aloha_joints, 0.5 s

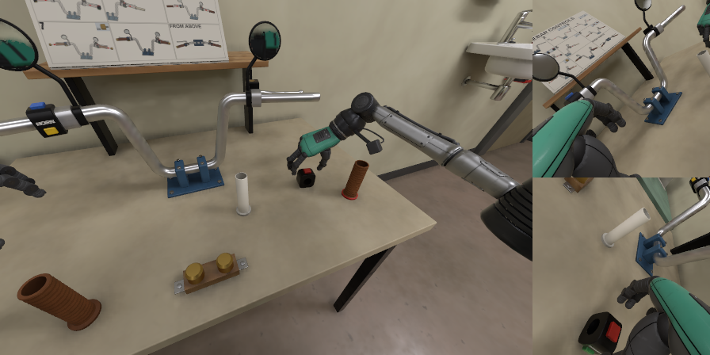R joints 90 40 -69 64 108 -74 -82, 657 -188 72, 25 2 -97, -9 100 0, 69, tips 15 6 124, 23 89 125, 6 90 125, -10 40 66, -22 39 59. L joints 91 127 -76 139 117 -23 -21, 422 349 186, 43 -17 -89, -83 31 -46, 66, tips 15 -6 124, 23 -87 126, 7 -87 125, -10 -41 66, -22 -39 59. Torso joints 157. Base. Head -6 26. Camera 198 -9 426, 76 -9 -64, -10 -100 2
[1.594, 2.220, -1.331, 2.428, 2.036, -0.409, -0.361, 0.69, 0.015, -0.006, 0.124, 0.023, -0.087, 0.126, 0.007, -0.087, 0.125, -0.010, -0.041, 0.066, -0.022, -0.039, 0.059, 1.575, 0.696, -1.208, 1.118, 1.884, -1.285, -1.426, 0.72, 0.015, 0.006, 0.124, 0.023, 0.089, 0.125, 0.006, 0.090, 0.125, -0.010, 0.040, 0.066, -0.022, 0.039, 0.059, 0.157, 0.000, 0.000, 0.000, -0.100, 0.451]

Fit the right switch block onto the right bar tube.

[1.593, 2.219, -1.332, 2.428, 2.035, -0.408, -0.361, 0.68, 0.015, -0.006, 0.124, 0.023, -0.087, 0.126, 0.007, -0.087, 0.125, -0.010, -0.041, 0.067, -0.022, -0.039, 0.059, 1.526, 0.677, -1.209, 1.067, 1.878, -1.245, -1.484, 0.74, 0.015, 0.004, 0.124, 0.023, 0.090, 0.125, 0.006, 0.090, 0.125, -0.010, 0.040, 0.066, -0.021, 0.039, 0.059, 0.157, 0.000, 0.000, 0.000, -0.097, 0.451]
